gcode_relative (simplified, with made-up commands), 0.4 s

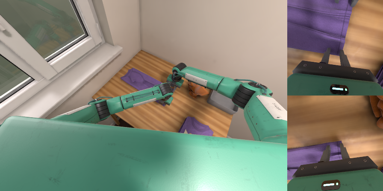R 633 -166 18, -5 2 -100, -47 -88 0, 32. L 503 -97 20, 14 -7 -99, -46 -89 0, 32. Base. Head 6 60. Camera 122 6 765, 50 5 -87, 10 -99 0

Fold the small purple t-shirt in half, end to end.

T1 G91 G1 X0.1 Y-0.8 Z-1.6
T2 G91 G1 X-0.1 Y0.1 Z-2.7
